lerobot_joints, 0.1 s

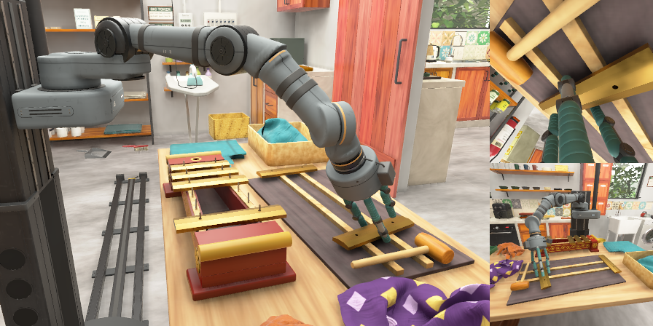R joints 24 15 85 45 35 48 -14, 741 -306 42, 52 21 -83, -79 -25 -56, 60. Torso joints 845. Base. Camera 326 -1002 440, 15 94 -32, 99 -16 0
{"j1.pos": 23.7, "j2.pos": 14.8, "j3.pos": 85.3, "j4.pos": 45.3, "j5.pos": 35.1, "j6.pos": 48.3, "j7.pos": -13.8, "grip.pos": 47, "t1.pos": 844.9, "forward.pos": 0.0, "left.pos": 0.0, "turn_left.pos": 0.0}

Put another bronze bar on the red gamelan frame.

{"j1.pos": 23.7, "j2.pos": 14.9, "j3.pos": 85.4, "j4.pos": 45.3, "j5.pos": 35.2, "j6.pos": 48.2, "j7.pos": -13.9, "grip.pos": 34, "t1.pos": 844.9, "forward.pos": 0.0, "left.pos": 0.1, "turn_left.pos": 0.0}
